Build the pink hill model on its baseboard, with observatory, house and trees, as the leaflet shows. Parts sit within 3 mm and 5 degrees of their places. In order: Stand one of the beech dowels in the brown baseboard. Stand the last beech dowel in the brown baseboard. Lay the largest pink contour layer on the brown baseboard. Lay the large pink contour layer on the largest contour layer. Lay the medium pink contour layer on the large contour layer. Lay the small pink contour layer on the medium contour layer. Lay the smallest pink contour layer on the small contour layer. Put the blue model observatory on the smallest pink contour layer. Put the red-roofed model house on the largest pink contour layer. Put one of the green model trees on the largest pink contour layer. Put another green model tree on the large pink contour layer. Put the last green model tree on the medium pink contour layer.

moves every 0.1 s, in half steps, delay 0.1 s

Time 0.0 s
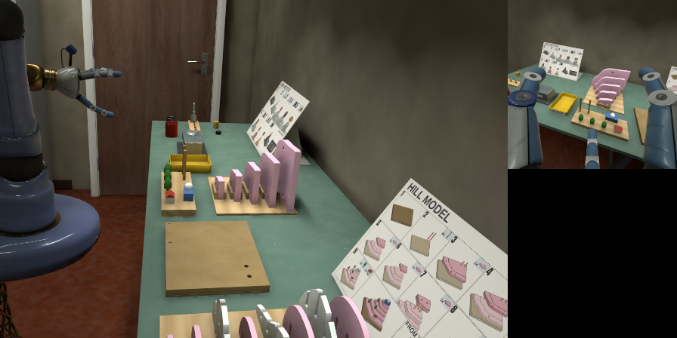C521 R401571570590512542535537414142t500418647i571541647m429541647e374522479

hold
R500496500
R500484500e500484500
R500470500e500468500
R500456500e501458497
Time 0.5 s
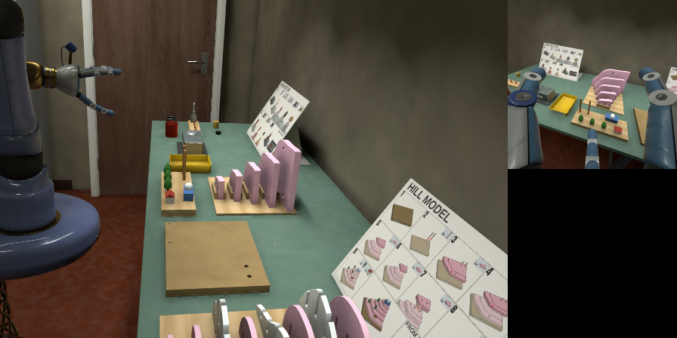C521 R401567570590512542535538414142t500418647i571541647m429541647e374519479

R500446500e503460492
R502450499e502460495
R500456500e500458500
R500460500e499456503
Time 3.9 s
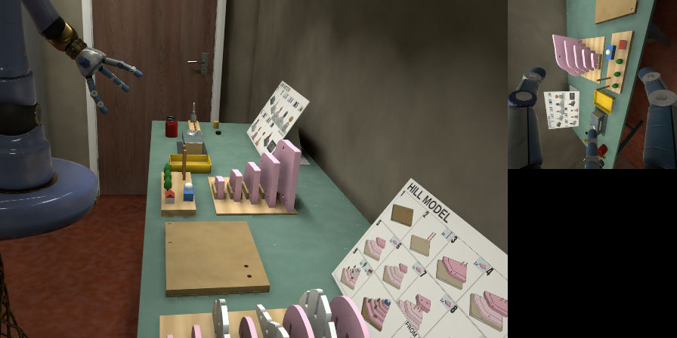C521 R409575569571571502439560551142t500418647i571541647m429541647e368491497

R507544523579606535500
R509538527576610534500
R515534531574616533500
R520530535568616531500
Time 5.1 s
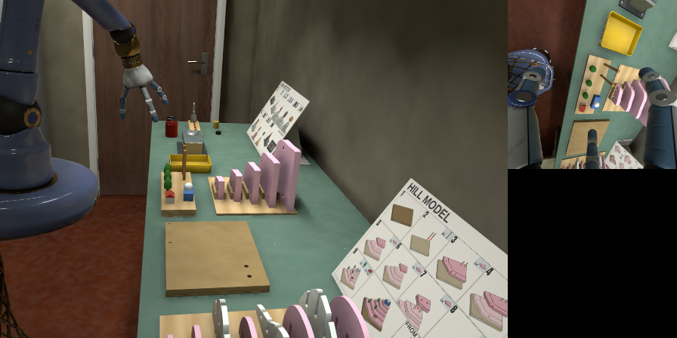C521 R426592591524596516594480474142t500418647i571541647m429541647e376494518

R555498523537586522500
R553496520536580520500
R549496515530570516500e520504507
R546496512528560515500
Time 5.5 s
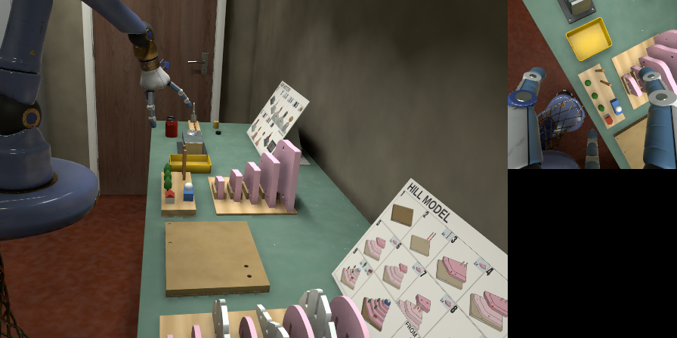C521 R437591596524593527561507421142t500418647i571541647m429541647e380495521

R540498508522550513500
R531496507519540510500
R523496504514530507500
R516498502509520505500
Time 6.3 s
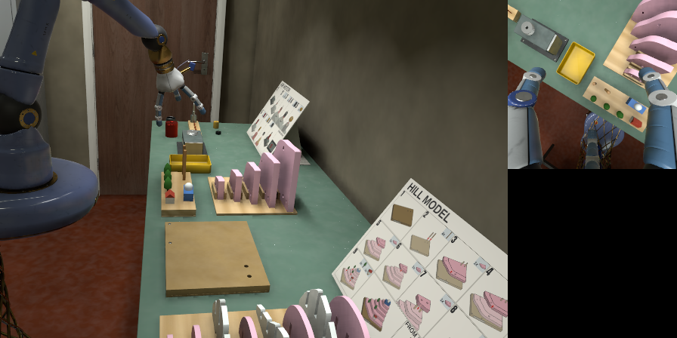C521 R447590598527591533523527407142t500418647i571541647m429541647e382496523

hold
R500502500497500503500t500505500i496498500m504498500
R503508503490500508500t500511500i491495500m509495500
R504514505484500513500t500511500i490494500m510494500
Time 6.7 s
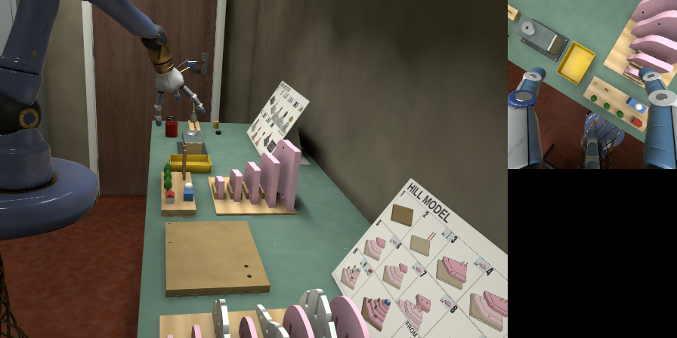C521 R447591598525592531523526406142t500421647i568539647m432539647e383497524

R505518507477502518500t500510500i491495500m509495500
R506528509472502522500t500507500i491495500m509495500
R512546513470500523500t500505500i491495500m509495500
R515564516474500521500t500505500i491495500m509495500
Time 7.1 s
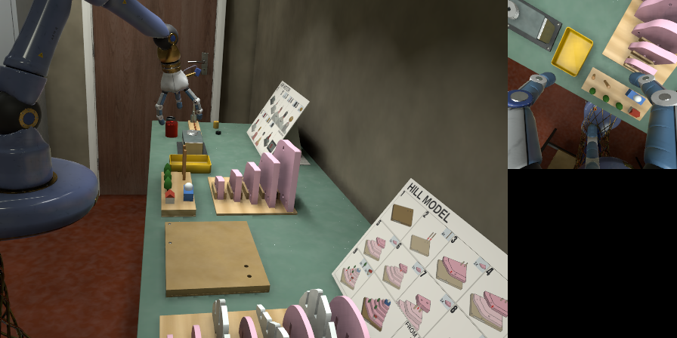C521 R447596599512598515519513403114t500434647i556532647m444532647e391504536

R516580519479498517500t500506500i491495500m509495500
R513582516485498510500t500507500i491494500m509494500
R511568511490498506500t500508500i490494500m510494500
R506544504t500508500i490494500m510494500
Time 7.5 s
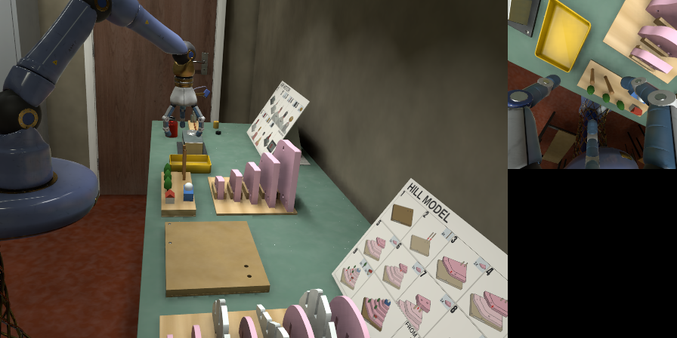C521 R450612602501600500520500402092t500442647i545526647m455526647e400516548

R503518501t500508500i490494500m510494500
Rt500508500i489494500m511494500
Rt500508500i495497500m505497500
Rt500511500i495497500m505497500
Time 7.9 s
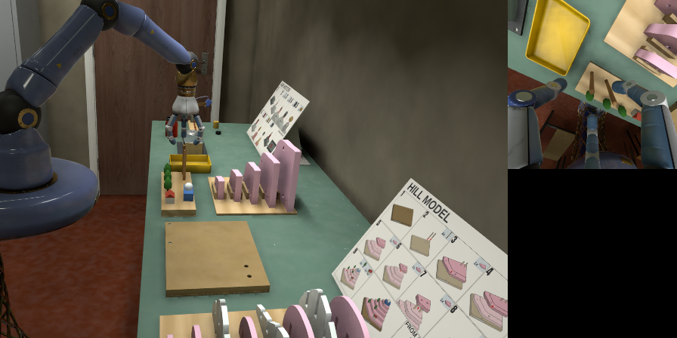C521 R451616602500600499520499402067t500452647i533519647m467519647e401517549

Rt500512500
Rt500503499i494497498m506497498
Rt500509497i486492495m514492495
Rt500501500i499500500m501500500
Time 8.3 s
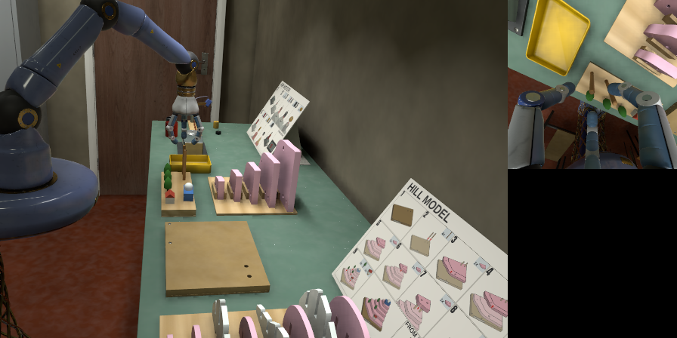C521 R451616602500600500520500402053t500462647i528516646m472516646e401517549

Rt500508499i495497499m505497499
Rt500500501i507504502m493504502
R500510500t500503500i498499501m502499501
R498528501498500501500t500506501
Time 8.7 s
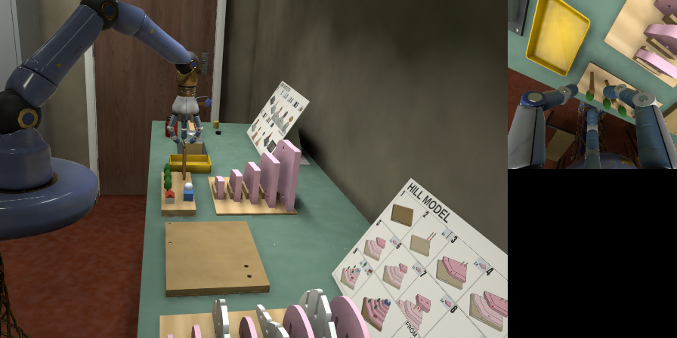C521 R451616602500600500520500402045t500468646i525515646m475515646e401517549

R498544501t500511501i492495501m508495501
R500552500t500510500i496498500m504498500
R499554498t500505500i496497500m504497500
R500554500t500503499i496498499m504498499
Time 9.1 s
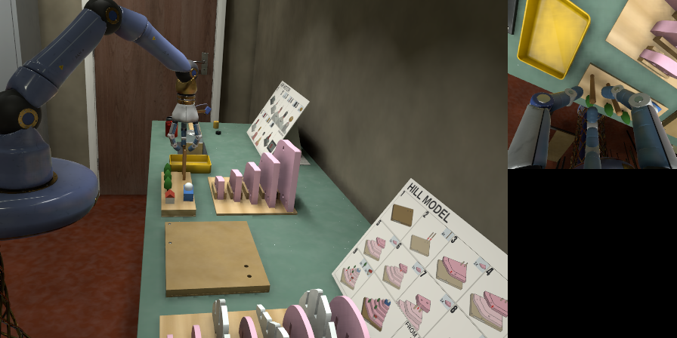C521 R451626602500600499520499402030t500478647i520512647m480512647e403522552

R500552500t500505498i492495497m508495497
R500548500t500501500i499500500m501500500e518522508
R500536500e515516505
R500518500
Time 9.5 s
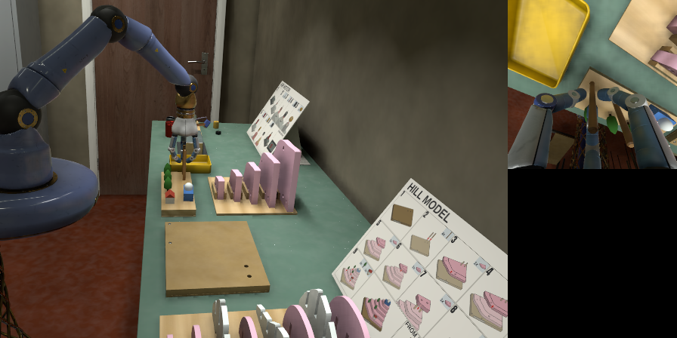C521 R450636602500600498520499402021t500481646i515509645m485509645e406526554

hold
hold
Rt500504500i496498500m504498500
hold
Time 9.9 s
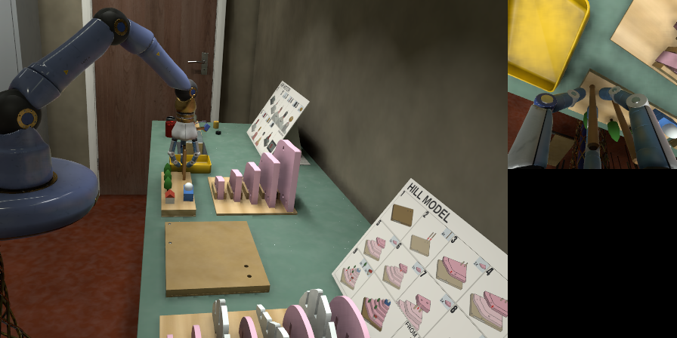C521 R451638602500600499520499402023t500481646i517510646m483510646e406526555

Rt500505500i496497500m504497500
Rt500505500i496497500m504497500
Rt500504500i496497500m504497500
Rt500505500i496498500m504498500
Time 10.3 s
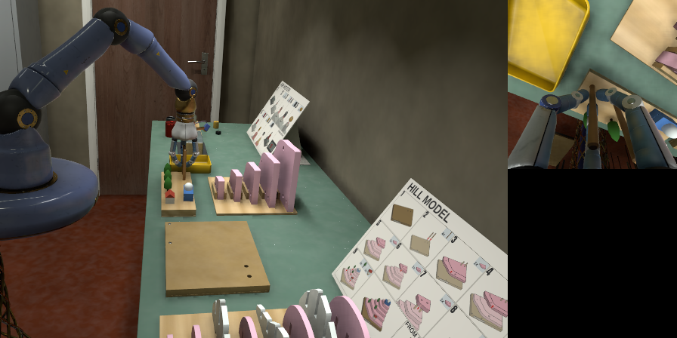C521 R451638602500600499520499402011t500487646i512507647m488507647e406526555

Rt500505500i496498500m504498500
Rt500501500i498499500m501500500
Rt500502498i495497497m505497497
Rt500505496i491495494m509494494
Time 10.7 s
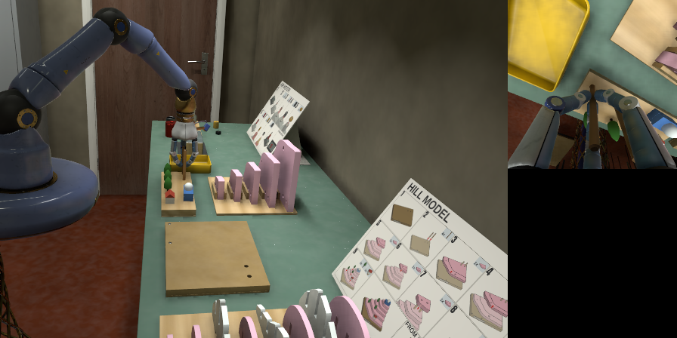C521 R451637602500600499520499402007t500489647i510506647m490506647e406526555

Rt500508495i489493493m511493493
Ri490494494
Rm510495494
hold
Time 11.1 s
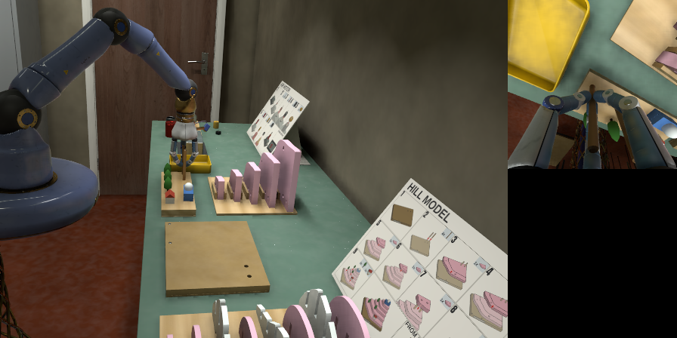C521 R451638602500600499520499402005t500489646i509505646m491505646e406526555

hold
hold
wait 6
R500476500
R502450499
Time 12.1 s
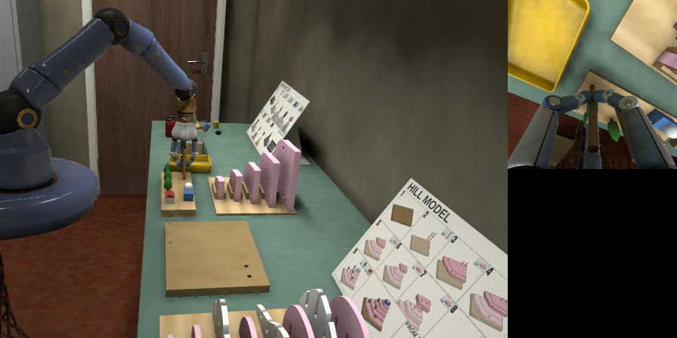C521 R451636602500600499520499402005t500489646i509505646m491505646e406526554

R503432497
R510426494502500499500
R528424484505500496500
R549424472506500493500
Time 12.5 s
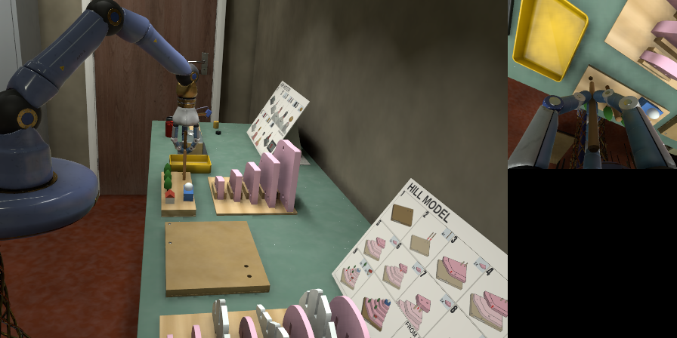C521 R453621601501600501520501402005t500489646i509505646m491505646e403518549

R561432454507500491500
R564446440508500488500
R556462419507500486500
R546478404505500485500
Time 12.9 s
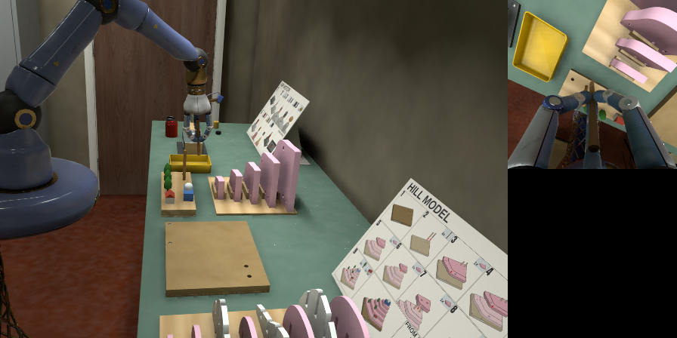C521 R466609588510599506520504402005t500489646i509505646m491505646e403511538

R536488397502500484500
R532492397500500485500
R530494393500500483500
R532494392500500485500m509494495
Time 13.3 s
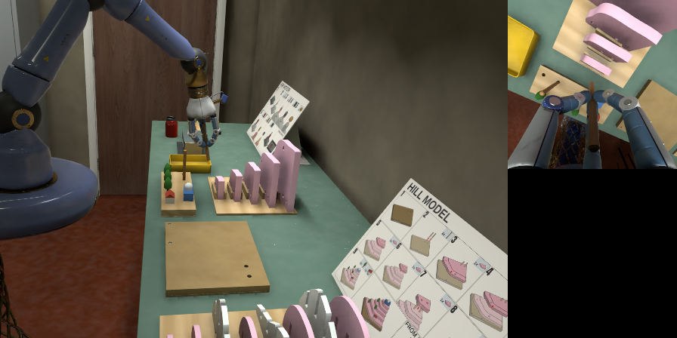C521 R473607566521597508521503402005t500489646i509505646m491505646e400503527

R532496392501500487500
R533498394499502487500
R533500394500502489500
R535502393500500494500
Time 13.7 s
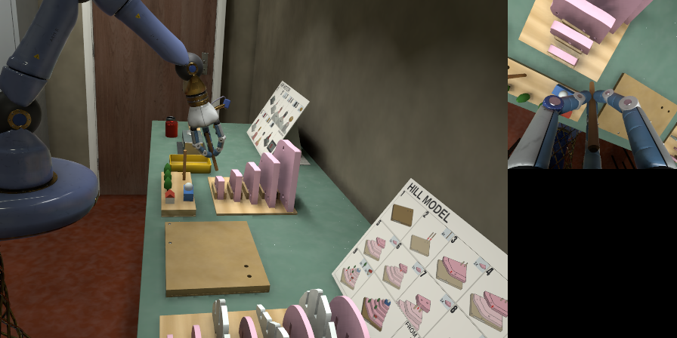C521 R480607544530595509520502402005t500489646i509505646m491505646e398499517

R537504394499500496500
R538506396497500499500
R538508396496500501500
R541510397498500505500
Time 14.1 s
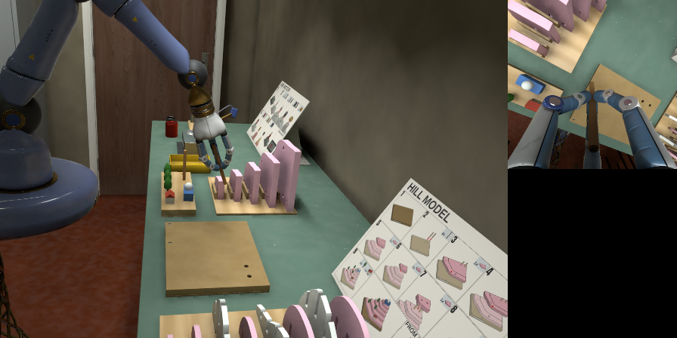C521 R488608522531595507521501402005t500489646i509505646m491505646e403500509

R543514399497502508500
R545516398496502510500
R546518400494500513500
R546520400495500515500
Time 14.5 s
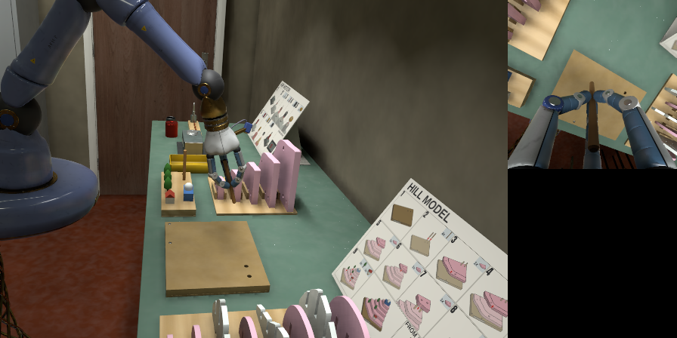C521 R497611500523597505520500402005t500489646i509505646m491505646e414505503

R545522402496500517500
R546522400494500517500
R548522399494500517500
R547524403494502517500
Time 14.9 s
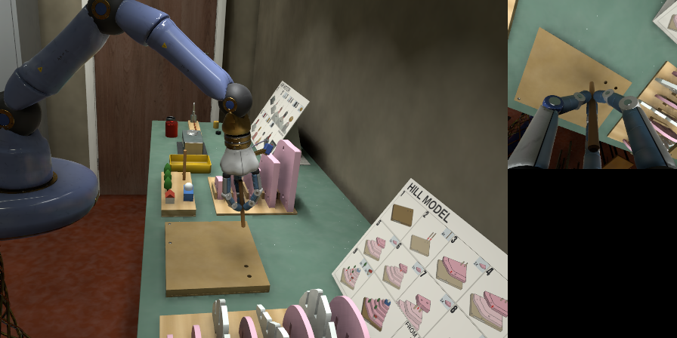C521 R506616479510599502521500402005t500489646i509505646m491505646e428517495

R542530412495502515500i491493494
R535536426494500513500
R520542453497500508500
R509544479
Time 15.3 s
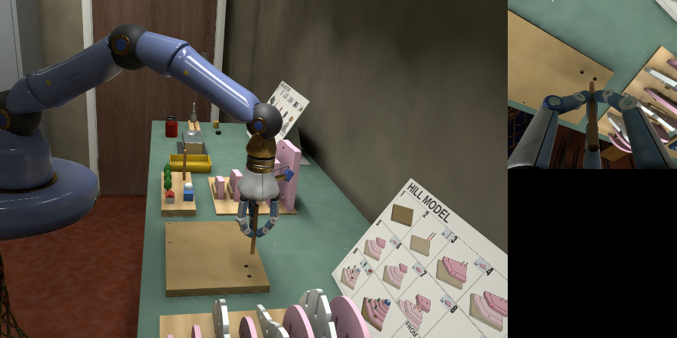C521 R512623463500600500520500402005t500489646i509505646m491505646e439533488

R503528497
R500510500
hold
hold
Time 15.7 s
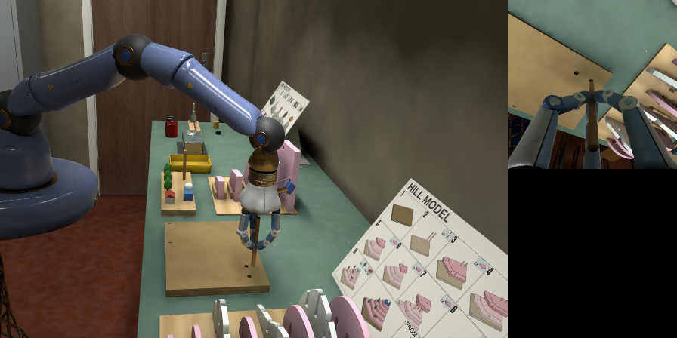C521 R512627463500600499520499402005t500489646i509505646m491505646e440535487

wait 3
R500502500
R497506499
R497510499
R497510499
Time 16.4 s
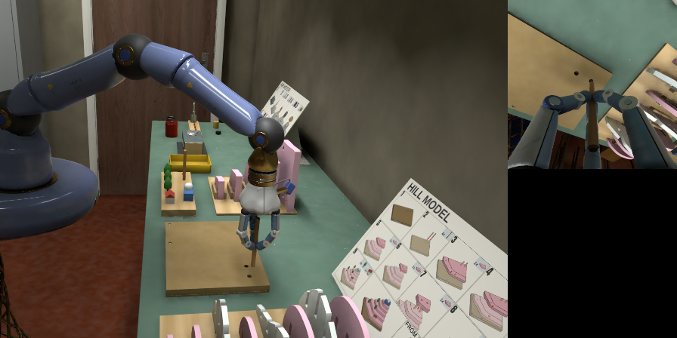C521 R512628463500600499520499402005t500489646i509505646m491505646e440535487

R497510499
R497510499498498501500
R497512497
R497512499
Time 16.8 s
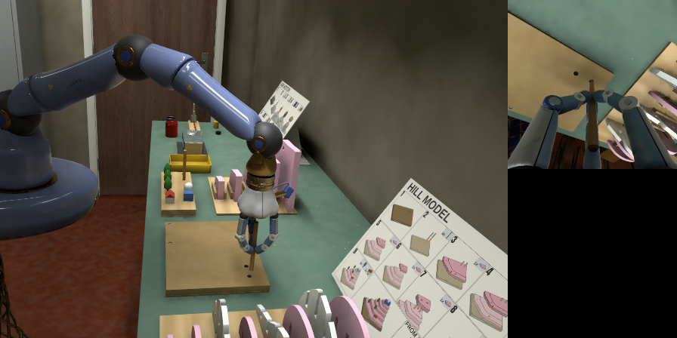C521 R512631462500600499521499402005t500489646i509505646m491505646e441536487

R497510499
R497510499
R497510499
R498510501
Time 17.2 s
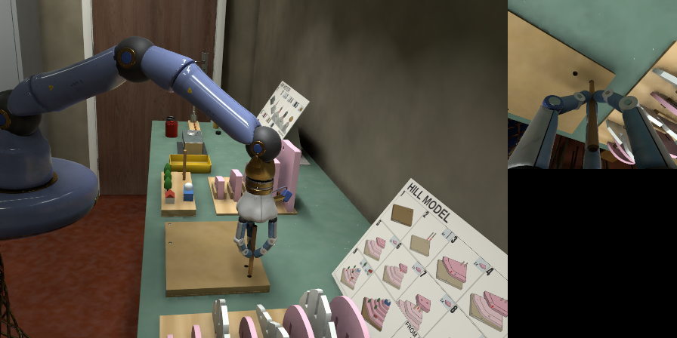C521 R511633462500600498521498402005t500489646i509505646m491505646e441536487

R500510500
R500510500
R500510500i491492494
R500510500
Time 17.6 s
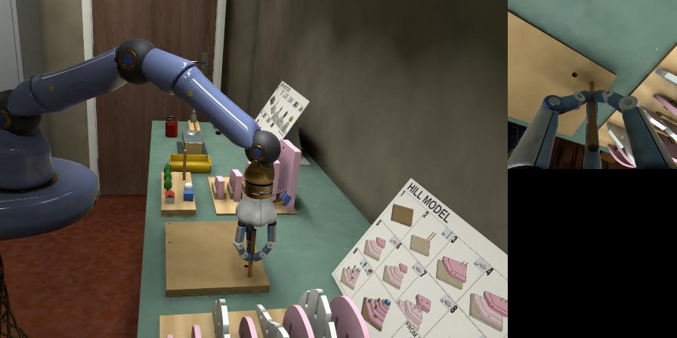C521 R511635462500600498521499402005t500489646i509505646m491505646e441537487

R500510500499500498500
R500510500
R500508500
R500508500
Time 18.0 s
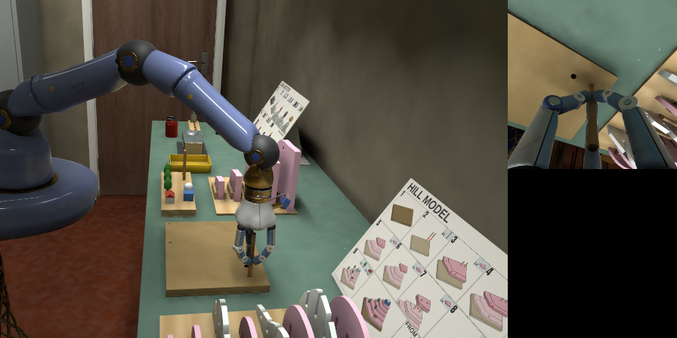C521 R511637462501600498521498402005t500489646i509504646m491505646e442538487

hold
R500500500
hold
R500500500
hold
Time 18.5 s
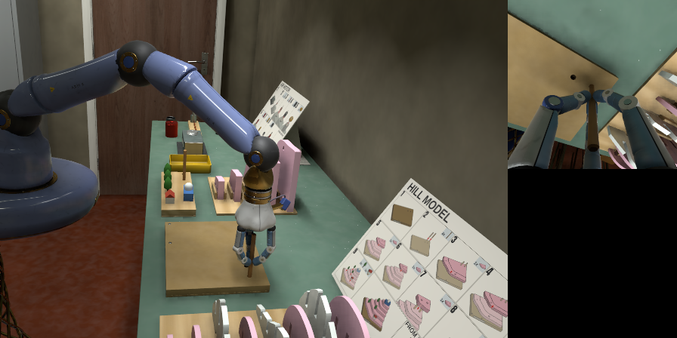C521 R511638462501600498521498402005t500489646i509504646m491505646e442538487

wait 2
Rt500506497i493494495m507496496
Rt500502499i497498498m503498499
Rt500499500i501500500m499500500
Rt500499500i501501500m499501500
Rt500498500i501501500m498501500
Rt500498500i502501500m498501500
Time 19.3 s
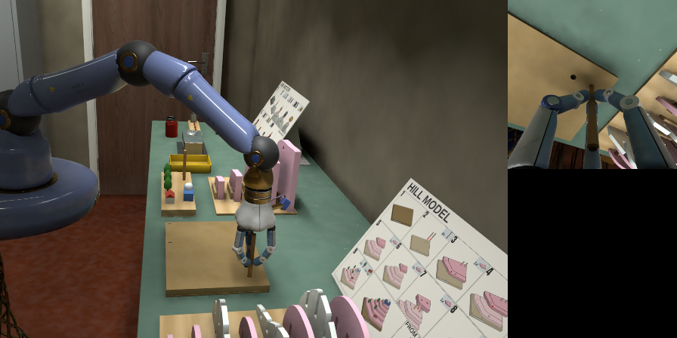C521 R511638462501600498521498402009t500487646i511506646m489505646e442538487

Rt500495500i505503500m495503500
Rt500494500i506504500m493504500
Rt500495500i505504500
hold
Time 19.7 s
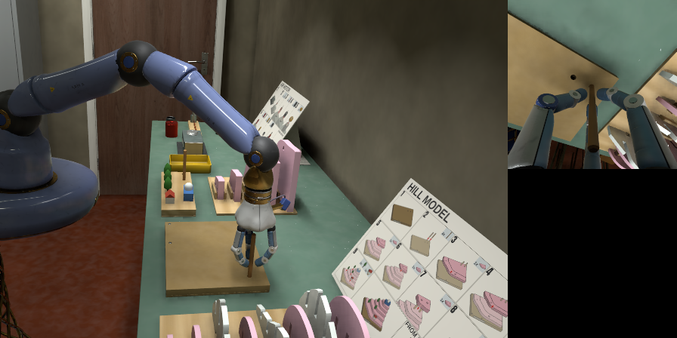C521 R511638462501600498521498402022t500481646i516509646m484509646e442538487

R500496500m498502501
R500482500t500499500
R499464498
R497448499
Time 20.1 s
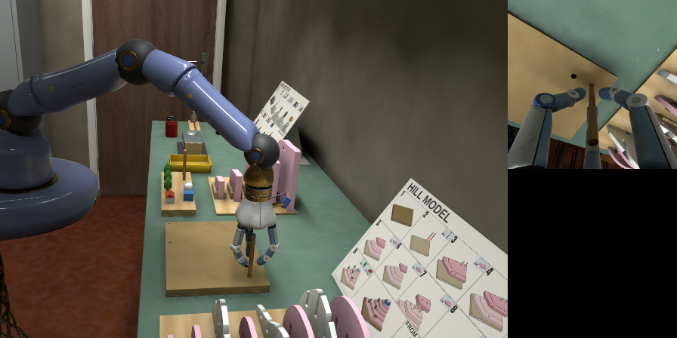C521 R511634462501600498521498402026t500479646i518510646m482511647e441536487

R498438501
R500432500
R500436500
R500446500
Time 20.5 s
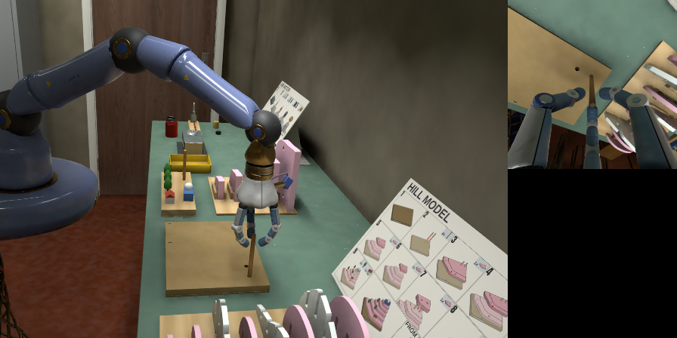C521 R511621462501600498521498402026t500479646i518510646m482511647e438530488

R501458502
R500476500
hold
hold
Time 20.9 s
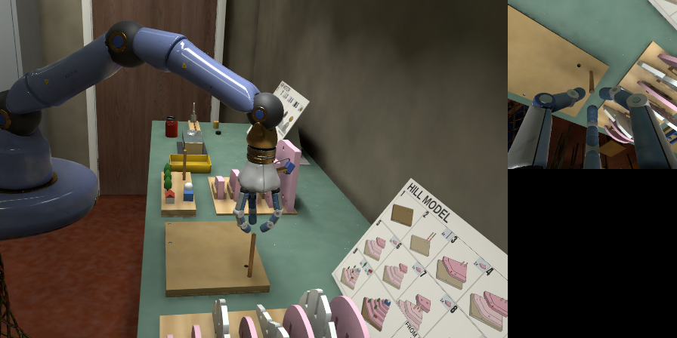C521 R511615462501600498521498402026t500479646i518510646m482511647e436529488

hold
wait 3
R491500525502500495500t500494501i505503501m495503500
R480500551504498490500t500489501i510506501m491505500
R469498577508496482500t500488500i511506500m490506499
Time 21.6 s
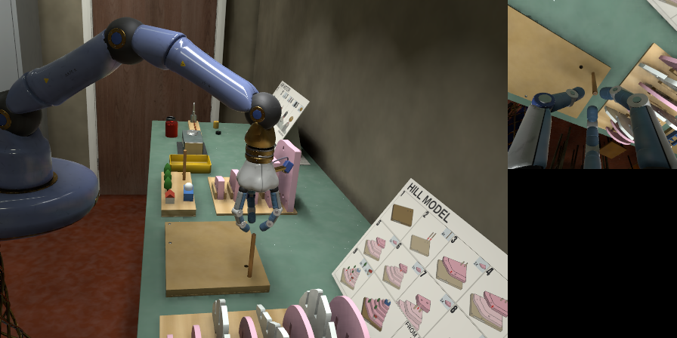C521 R509615467504600500521499402035t500474647i522513647m478513647e434524490

R464500592510496477500m493504500
R459500601511496474500
R456500606511496474500m498501500
R456500606510496477500
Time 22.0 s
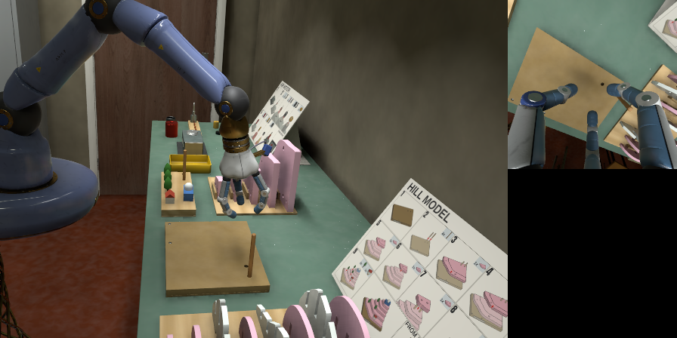C521 R502615488523597507524501403051t500466646i529517646m471517647e420510497

R457500603509496479500
R456500606508496482500
R456500604507498486500
R456500604505498491500
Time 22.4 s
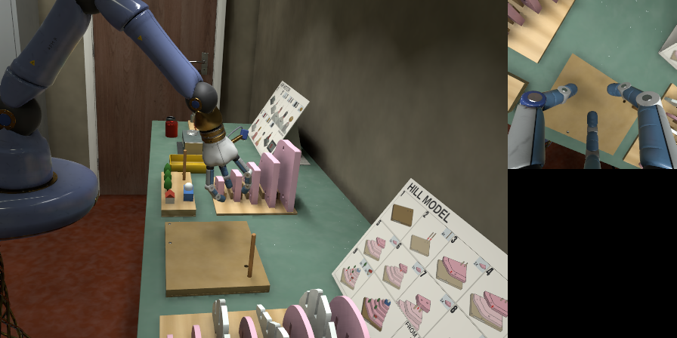C521 R493615510536593512526503404052t500466646i529517646m471517646e410503502

R455498602
R453498603
R450496602501500504500
R449498603499502509500
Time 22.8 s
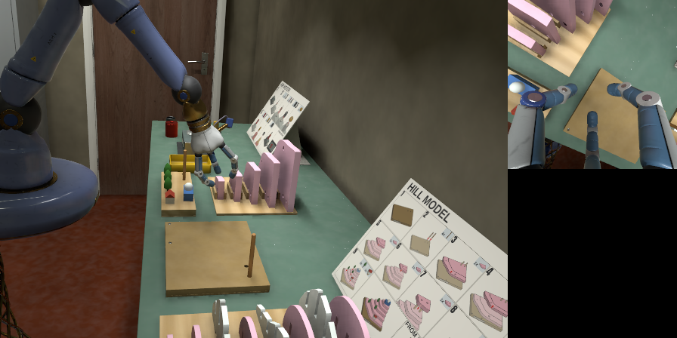C521 R484615532537592513527504404052t500466646i529517646m471517646e403501512

R450496600496502512500
R450496602493502516500
R450496600492502518500
R449496598493502520500
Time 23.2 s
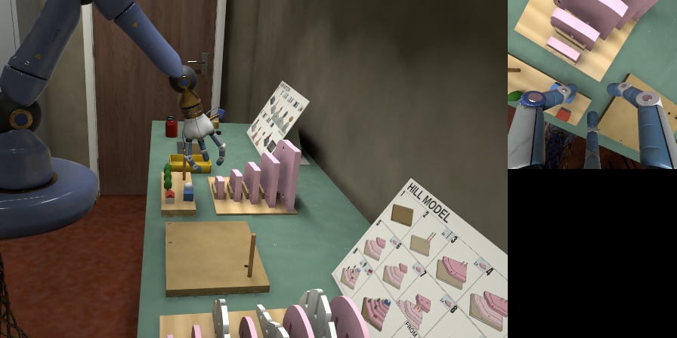C521 R473614554527596509525502403052t500466646i529517646m471517646e398502525

R448494601494504522500
R447496599492504523500
R448496601492504523500
R449498598492502523500
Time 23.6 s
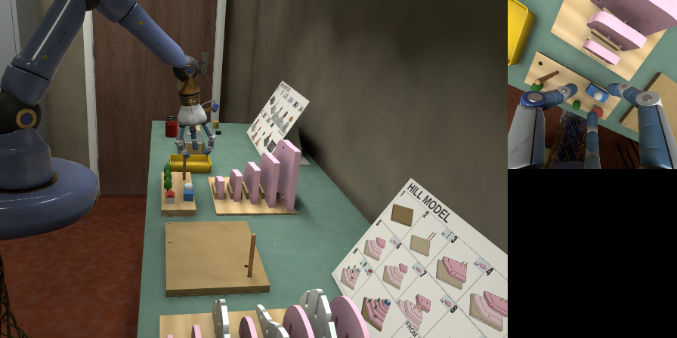C521 R462613575512599503522501402052t500466646i529517646m470517646e397506537

R454500590493502520500
R463508569495502515500
R477514544497502510500
R489510520
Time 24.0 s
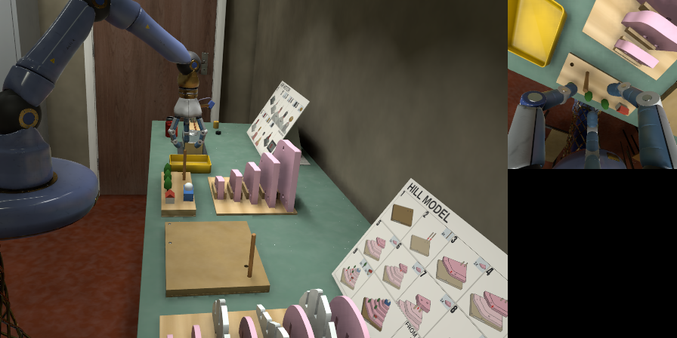C521 R454615590500600499520499402052t500466646i529517646m470517646e398513546

R498504505501500502500
hold
hold
hold
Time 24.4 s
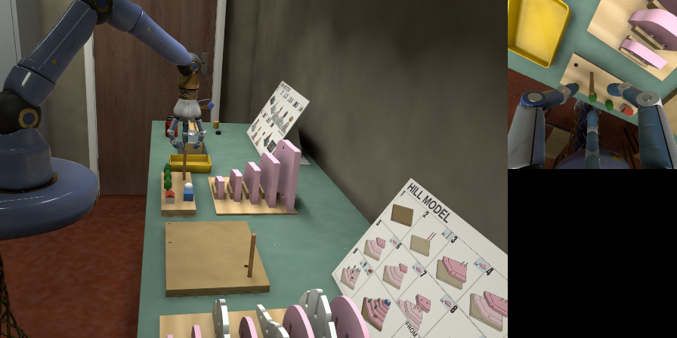C521 R454616590500600499520499402052t500466646i529517646m470517646e399513546

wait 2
R497520499t500505500i495498500m505497500
R495540498t500511500i491495500m509495500
R497552499t500511500i490494500m510494500
R500552500t500502499i497498499m503498499
